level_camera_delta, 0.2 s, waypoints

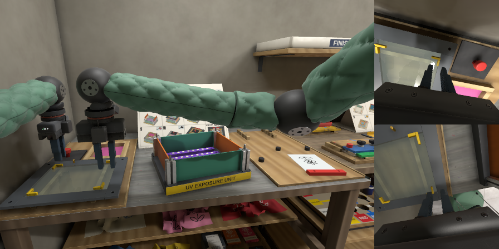R -218 256 502, 1 100 0, 98 -1 18, 20. L -414 280 608, -1 100 0, -17 0 99, 20. Base. Camera 353, 0 28 96, 100 0 0

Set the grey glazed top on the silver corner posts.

R488521493500501501500 L501500501500500500500 B500500500
